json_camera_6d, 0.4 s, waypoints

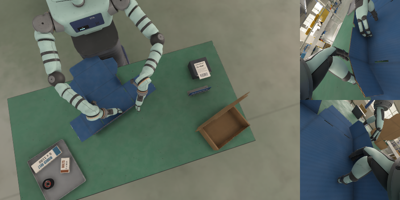R -231 87 1261, 1 25 97, 98 -19 4, 67, tips 13 0 104, 18 79 106, 3 79 105. L -64 26 1235, 6 26 96, 26 -94 24, 66, tips 12 0 104, 18 -79 106, 4 -78 105. Base. Camera 1259, 0 -25 -97
{"right": {"position": [-0.231, 0.087, 1.261], "rotation": [-0.198, -0.948, 0.248, 0.980, -0.195, 0.039], "gripper": 0.067, "thumb": [0.013, 0.000, 0.104], "index": [0.018, 0.079, 0.106], "middle": [0.003, 0.079, 0.105]}, "left": {"position": [-0.064, 0.026, 1.235], "rotation": [-0.965, -0.231, 0.126, 0.255, -0.937, 0.237], "gripper": 0.066, "thumb": [0.012, 0.000, 0.104], "index": [0.018, -0.079, 0.106], "middle": [0.004, -0.078, 0.105]}, "base": [0.000, 0.000, 0.000]}

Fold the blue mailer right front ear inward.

{"right": {"position": [-0.230, 0.088, 1.264], "rotation": [-0.197, -0.949, 0.247, 0.980, -0.194, 0.039], "gripper": 0.067, "thumb": [0.012, 0.000, 0.104], "index": [0.018, 0.079, 0.106], "middle": [0.003, 0.081, 0.105]}, "left": {"position": [-0.070, 0.028, 1.235], "rotation": [-0.986, -0.149, 0.076, 0.163, -0.956, 0.243], "gripper": 0.059, "thumb": [0.014, -0.006, 0.104], "index": [0.018, -0.077, 0.105], "middle": [0.004, -0.074, 0.105]}, "base": [0.000, 0.000, 0.000]}
